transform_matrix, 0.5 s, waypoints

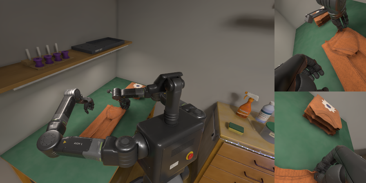R 593 -31 20, 0 0 -100, 41 -91 0, 0, tips 16 39 124, 22 51 126, 6 48 126, -13 47 121, -27 49 109. L 568 258 104, -4 -3 -100, -66 75 0, 29, tips 15 -25 124, 21 -69 125, 4 -69 125, -12 -69 122, -28 -71 109. Base. Camera -257 405 776, 71 -47 -52, -51 -86 8
right matrix: 0.911 0.411 -0.003 0.593 0.411 -0.911 -0.004 -0.031 -0.005 0.002 -1.000 0.020; gripper: 0.000; thumb: 0.016 0.039 0.124; index: 0.022 0.051 0.126; middle: 0.006 0.048 0.126; ring: -0.013 0.047 0.121; little: -0.027 0.049 0.109
left matrix: -0.751 -0.660 -0.039 0.568 -0.659 0.752 -0.032 0.258 0.051 0.002 -0.999 0.104; gripper: 0.029; thumb: 0.015 -0.025 0.124; index: 0.021 -0.069 0.125; middle: 0.004 -0.069 0.125; ring: -0.012 -0.069 0.122; little: -0.028 -0.071 0.109
base: 0.000 0.000 0.000

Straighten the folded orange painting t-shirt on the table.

right matrix: 0.912 0.411 -0.003 0.597 0.411 -0.912 -0.004 -0.040 -0.005 0.002 -1.000 0.019; gripper: 0.035; thumb: 0.015 0.021 0.125; index: 0.021 0.073 0.126; middle: 0.004 0.073 0.125; ring: -0.012 0.071 0.122; little: -0.028 0.069 0.110
left matrix: -0.751 -0.660 -0.039 0.569 -0.659 0.752 -0.032 0.258 0.051 0.002 -0.999 0.104; gripper: 0.038; thumb: 0.015 -0.020 0.124; index: 0.021 -0.074 0.125; middle: 0.004 -0.074 0.125; ring: -0.012 -0.074 0.122; little: -0.028 -0.076 0.109
